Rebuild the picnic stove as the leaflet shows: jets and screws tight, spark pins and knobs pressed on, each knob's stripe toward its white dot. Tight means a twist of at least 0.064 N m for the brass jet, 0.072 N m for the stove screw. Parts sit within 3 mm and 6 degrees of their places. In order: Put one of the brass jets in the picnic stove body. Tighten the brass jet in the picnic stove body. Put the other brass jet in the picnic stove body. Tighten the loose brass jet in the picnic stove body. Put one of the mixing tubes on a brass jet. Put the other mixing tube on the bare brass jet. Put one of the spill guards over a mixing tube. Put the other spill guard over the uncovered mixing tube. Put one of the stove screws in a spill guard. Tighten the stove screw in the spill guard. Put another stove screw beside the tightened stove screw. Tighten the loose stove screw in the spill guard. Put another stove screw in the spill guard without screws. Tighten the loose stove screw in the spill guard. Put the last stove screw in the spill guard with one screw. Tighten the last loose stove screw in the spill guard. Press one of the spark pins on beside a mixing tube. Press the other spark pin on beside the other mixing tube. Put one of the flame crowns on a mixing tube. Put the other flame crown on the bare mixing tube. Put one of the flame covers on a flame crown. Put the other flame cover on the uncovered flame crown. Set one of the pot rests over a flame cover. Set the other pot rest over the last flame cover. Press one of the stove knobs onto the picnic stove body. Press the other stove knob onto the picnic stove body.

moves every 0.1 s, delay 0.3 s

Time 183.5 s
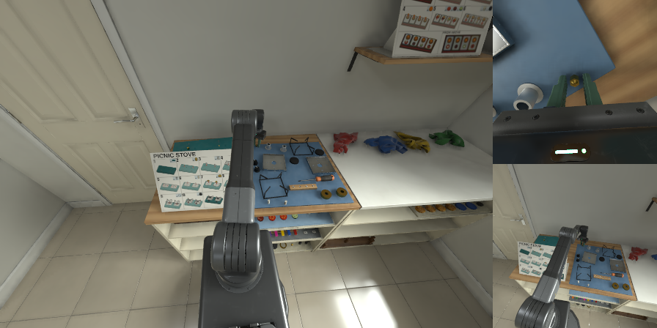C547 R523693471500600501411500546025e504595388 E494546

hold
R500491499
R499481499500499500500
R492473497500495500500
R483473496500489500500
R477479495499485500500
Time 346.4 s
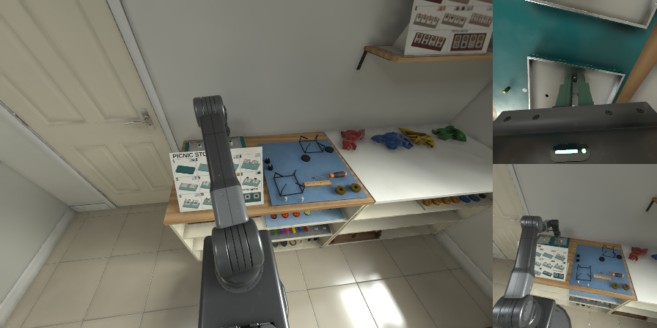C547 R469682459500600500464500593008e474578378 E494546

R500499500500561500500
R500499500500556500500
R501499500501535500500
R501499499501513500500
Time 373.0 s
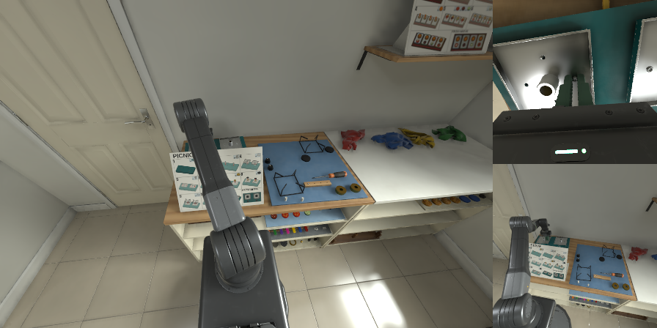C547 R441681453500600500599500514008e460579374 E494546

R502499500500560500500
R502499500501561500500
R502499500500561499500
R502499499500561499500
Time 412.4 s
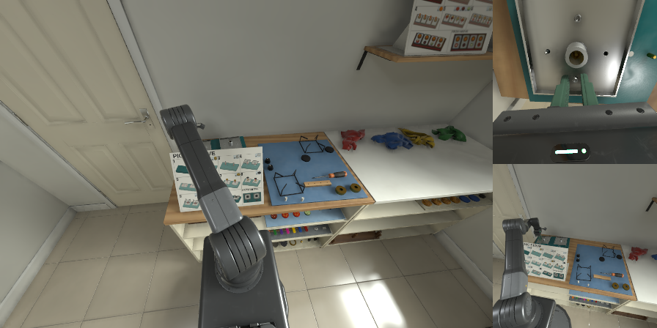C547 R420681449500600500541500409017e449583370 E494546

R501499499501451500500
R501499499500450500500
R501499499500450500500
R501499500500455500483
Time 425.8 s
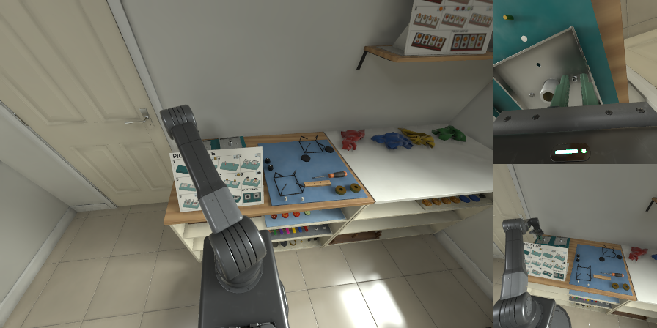C547 R420681449500600500400500500017e449583370 E494546

R501499499500440499500
R501499499501440500500
R501498499501440500500
R502499499500441500500
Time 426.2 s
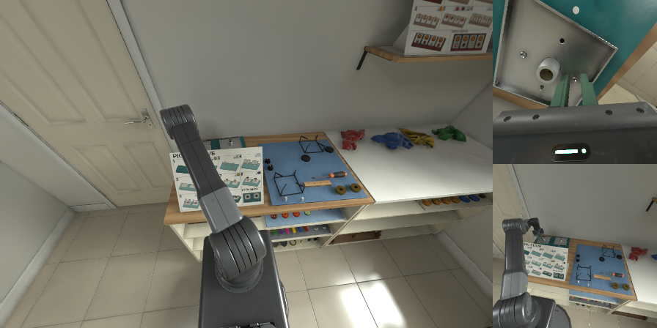C547 R420681449499600500437500423017e449583370 E494546

R501499499500441500500
R501499499500440500500
R501499499501440500500
R501499499501440500500
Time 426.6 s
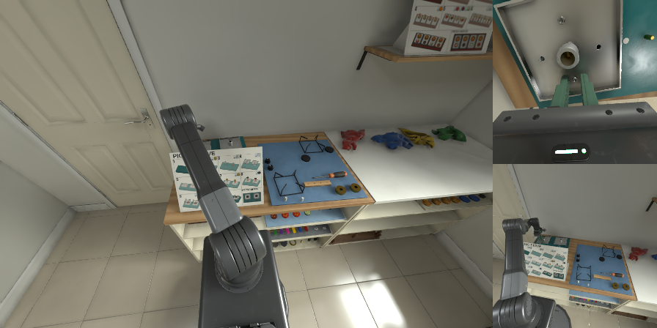C547 R420681449500600500519500402017e449583370 E494546

R501499500500446500483
R501499499500467500500
R501499499500488500500
hold
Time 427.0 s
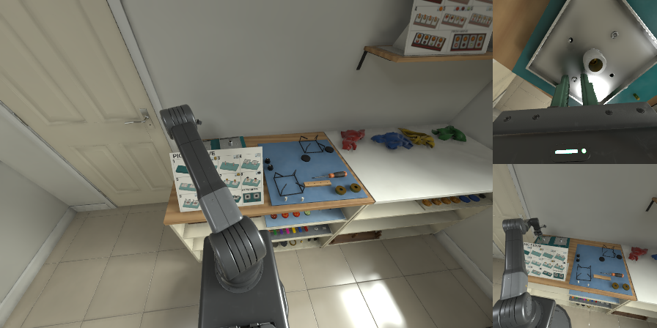C547 R420681449500600500588500453017e449583370 E494546

hold
hold
R501498499500506500500
R501498499500527500500
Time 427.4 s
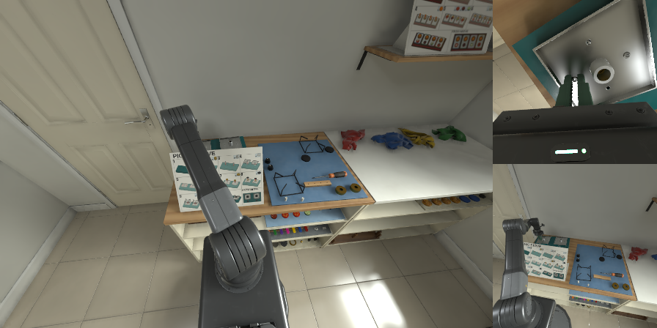C547 R420681449500600500598500481008e449583370 E494546

R501499499500548500500
R502499499500558500500
R502499499500560500500
R502499499500560500500
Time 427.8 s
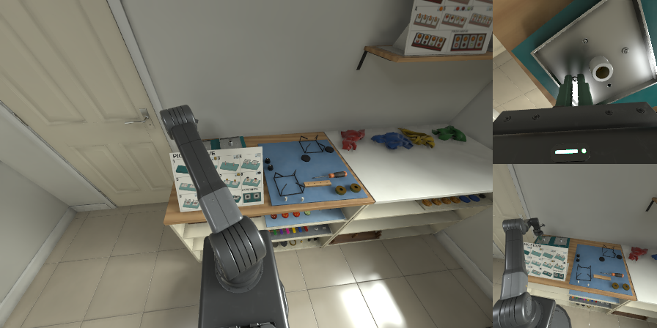C547 R420681449500600500594500465007e449583370 E494546

R502499499500560500500
R501499499500560500500
R501499499500560500500
R501499499499560500500
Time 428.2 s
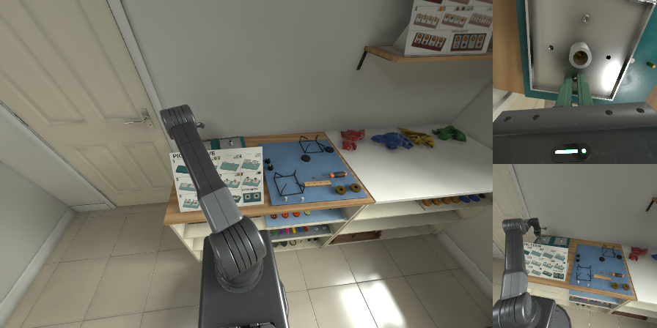C547 R420681449500600500533500406007e449583370 E494546

R501499499500560501500
R501499499500560501500
R501499499500559500500
R501499499499559500500
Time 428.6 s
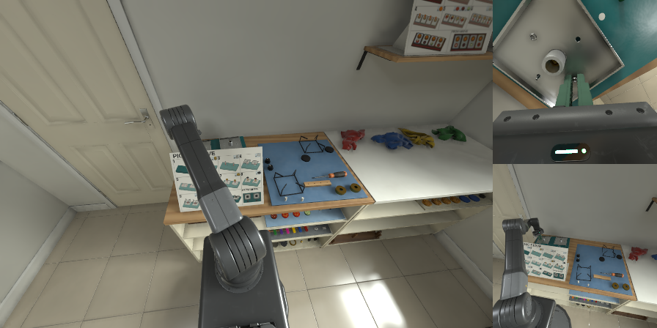C547 R420681449500600500448500415007e449583370 E494546

R501499499500560500500
R501499499500560500500
R502499499500560500500
R502499499500560501500
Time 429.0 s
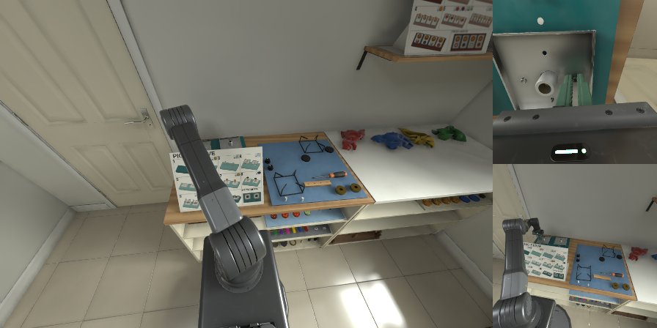C547 R420681449500600500401500485007e449583370 E494546

R502499499500560501500
R502499499500560500500
R502499499500560500500
R501499499500560500500
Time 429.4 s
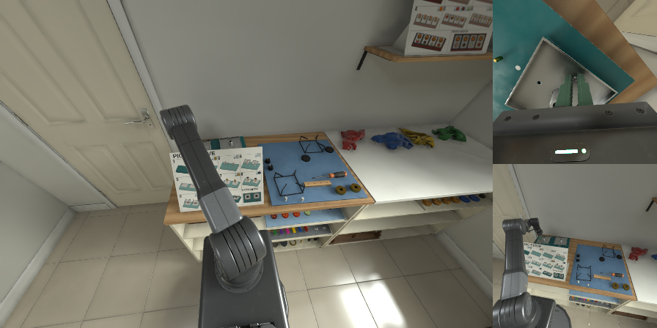C547 R420681449500600500426500567007e449583370 E494546

R501499499499560500500
R501499499499560500500
R501499499500554500500
R501499499501533500500
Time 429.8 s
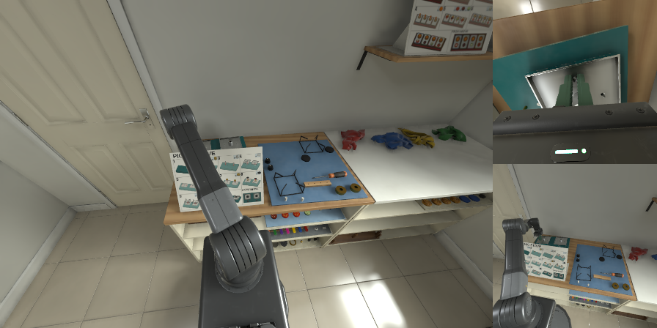C547 R420681449500600500506500600007e449583370 E494546

hold
hold
hold
hold
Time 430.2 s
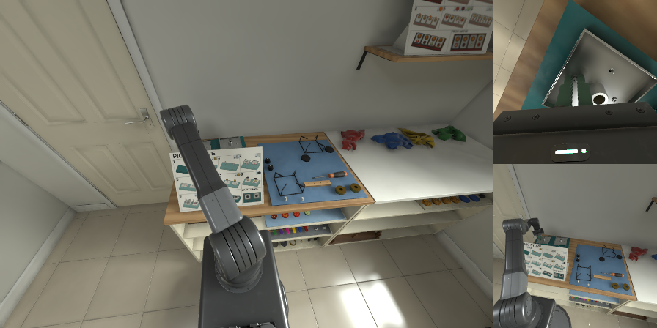C547 R420681449500600500570500571007e449583370 E494546

hold
hold
R501500499
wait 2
R501499499500500500514
R501499499500500500510
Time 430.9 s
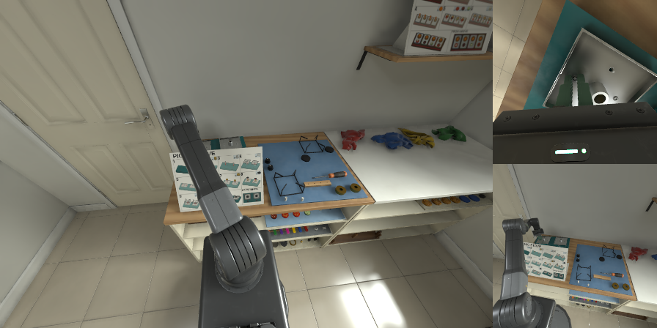C547 R420681449500600500571500571007e449583370 E494546

hold
hold
hold
R501499500500485500500
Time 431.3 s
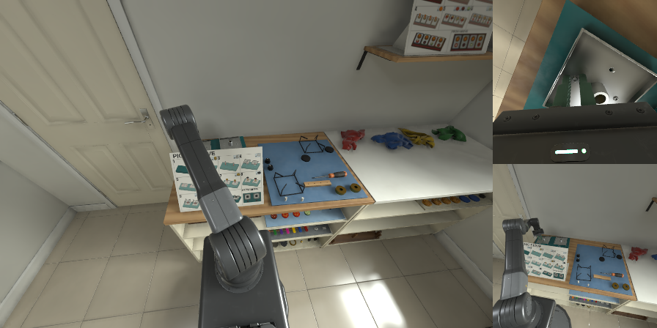C547 R420681449500600500571500571021e449583370 E494546

R501499500500461500500
R501499499500446500500
R501498499500441500500
R501498499500440500500
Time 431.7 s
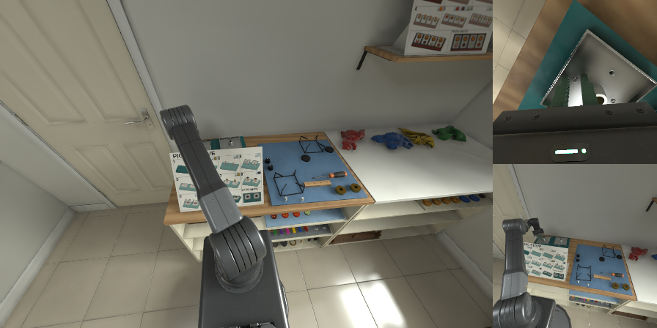C547 R420682449500600500565500576017e449583370 E494546

R501499499500440500500
R501499499500441500500
R501499499500441500500
R501499499500440500500
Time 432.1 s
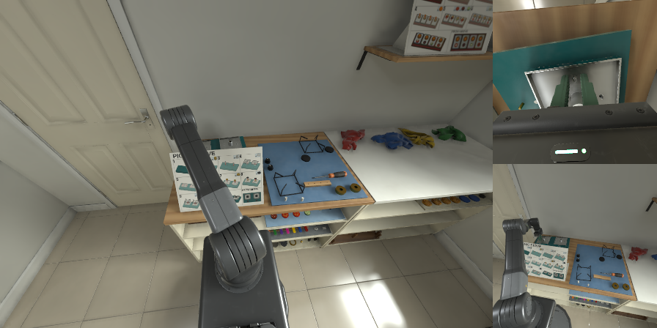C547 R420681449500600500487500599017e449583370 E494546

R501499499500440500500
R501499499500440500500
R501499499500441500500
R501499499500441500500
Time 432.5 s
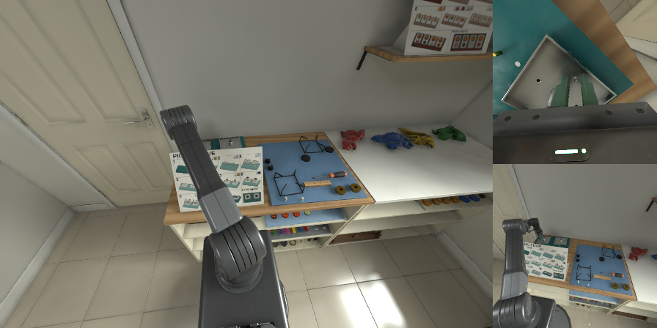C547 R420682449500600500415500553017e449583370 E494546

R501499500500440500500
R501499500500440500500
R501499499500440500500
R501499499501440500500
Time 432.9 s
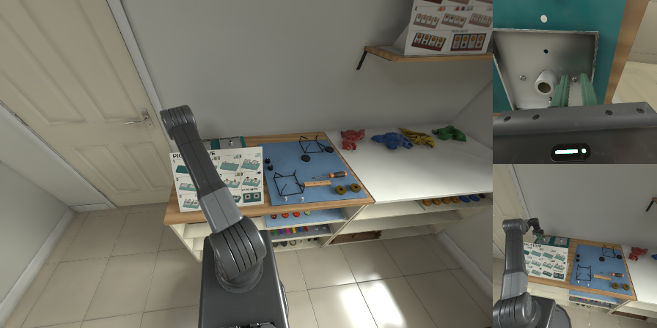C547 R420682449500600500405500469017e449583370 E494546

R501498499501441501500
R501498499500441500500
R501499499500440500500
R501500499500440500500
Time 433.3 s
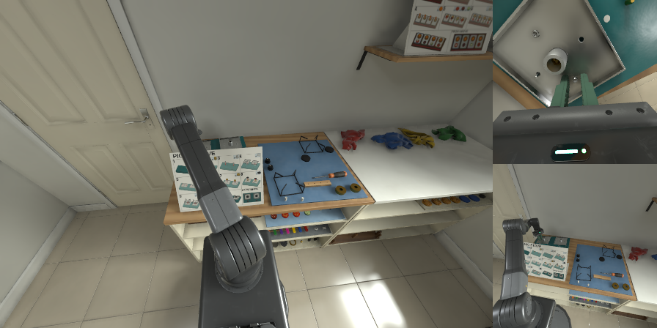C547 R420682449500600500475500403017e449583370 E494546

R501499499501441500500
R501499499501441500500
R501498499500440500482
R501499499500455500500
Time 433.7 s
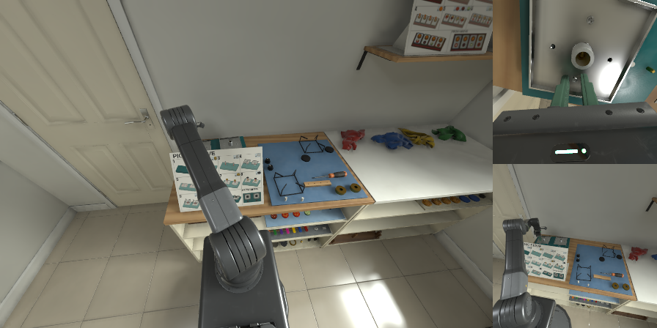C547 R420682449500600500549500413017e449583370 E494546

R501499499500479500500
hold
hold
hold
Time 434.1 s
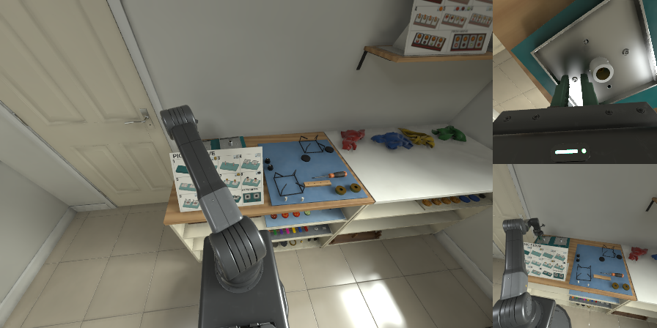C547 R420682449500600500597500478017e449583370 E494546

hold
R501499500500516500500
R501499500500539500500
R501499500501554500500
R501499499501559500500
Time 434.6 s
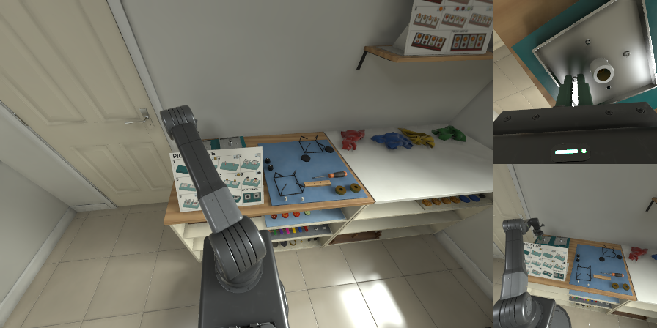C547 R420682449500600500598500479007e449583370 E494546

R501499499500560500500
R501499499500560501500
R501499499500559501500
R501499499500559500500
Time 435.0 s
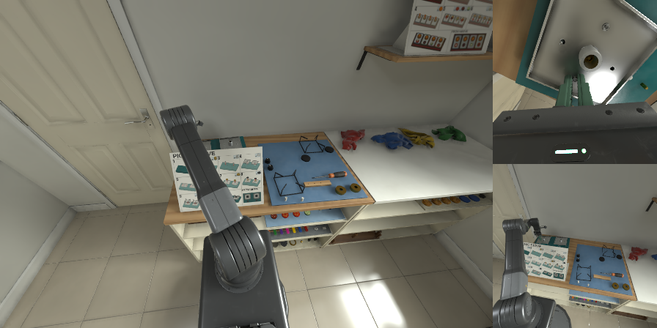C547 R420682449500600500561500421008e449583370 E494546

R501499499499560500500
R501499499500560500500
R501499499500560501500
R501499499500560501500
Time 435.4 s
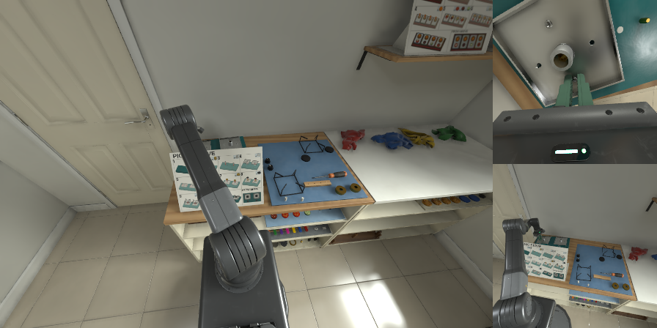C547 R420682449500600500489500401008e449583370 E494546

R501499499499560501500
R501499499499559500500
R501499499500559500500
R501499499500560500500
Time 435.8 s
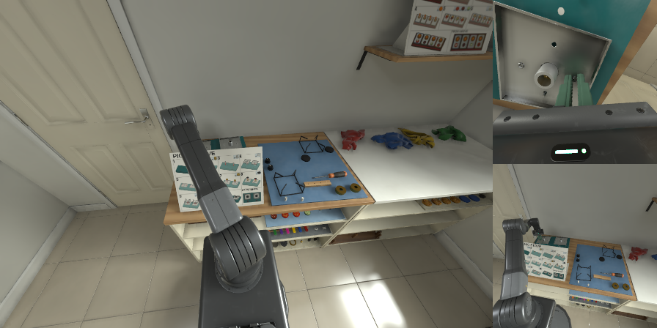C547 R420682449500600500411500455008e449583370 E494546

R501499499500560500500
R501499499500560500500
R501499499500559500500
R501499499500559501500
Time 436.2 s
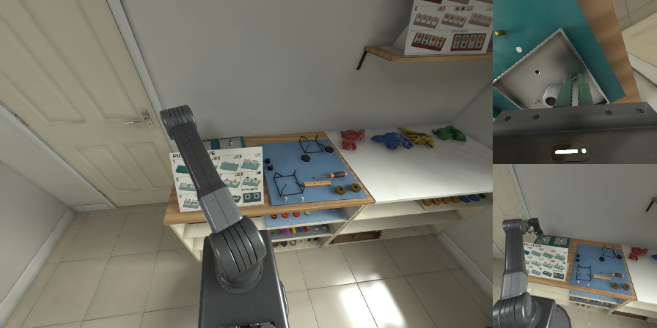C547 R420682449500600500409500540008e449583370 E494546

R501499499500560501500
R501499499500560500500
R501499499500560500500
R501499499500559500500
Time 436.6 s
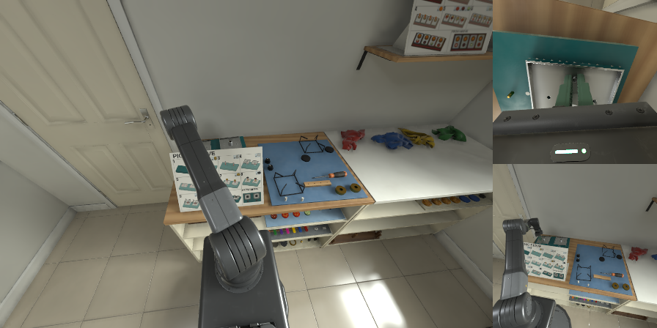C547 R420682449500600500473500596008e449583370 E494546

R501499499500544500500
R501499499500521500500
hold
hold
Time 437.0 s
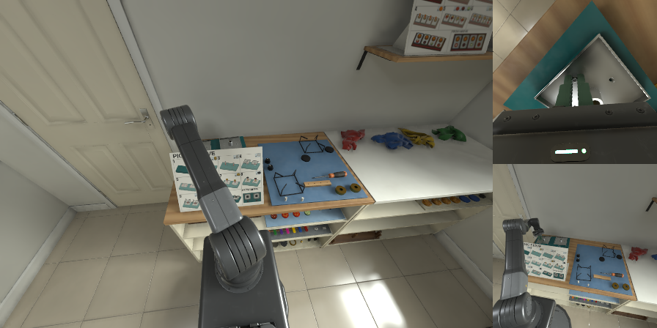C547 R420682449500600500548500588008e449583370 E494546

R501499499500500500514
R501499499500500500509
hold
hold
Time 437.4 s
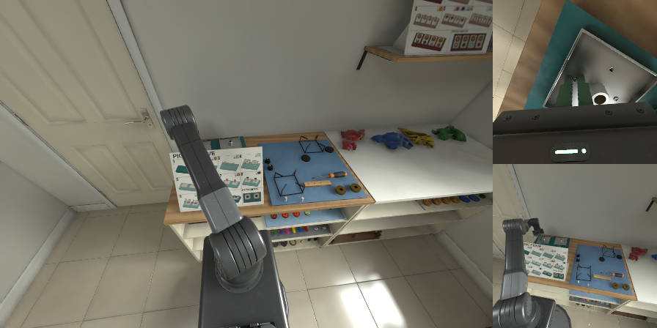C547 R420682449500600500571500570008e449583370 E494546

hold
hold
hold
R501499499500485500500
